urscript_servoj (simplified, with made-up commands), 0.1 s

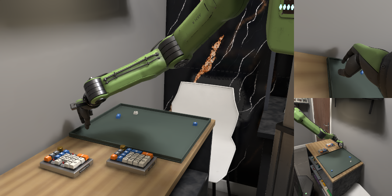R joints -7 50 64 -64 91, 293 -691 59, -12 -22 -97, 1 -98 22, 12, tips 15 27 124, 15 66 125, 7 43 74, -10 40 66. Torso joints 811. Base. Camera 656 324 500, -51 -80 -31, -85 53 1
servoj([-0.1221, 0.8697, 1.1135, -1.1222, 1.5821])
rq_move(222)
set_thumb([0.015, 0.027, 0.124])
set_index([0.015, 0.066, 0.125])
set_middle([0.007, 0.043, 0.074])
set_ring([-0.010, 0.040, 0.066])
set_torso([0.811])
set_base([0.000, 0.000, 0.0000])

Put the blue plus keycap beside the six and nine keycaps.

servoj([-0.3033, 0.9447, 1.1408, -0.9261, 1.6307])
rq_move(223)
set_thumb([0.015, 0.028, 0.124])
set_middle([0.006, 0.043, 0.074])
set_base([0.000, 0.000, 0.0003])
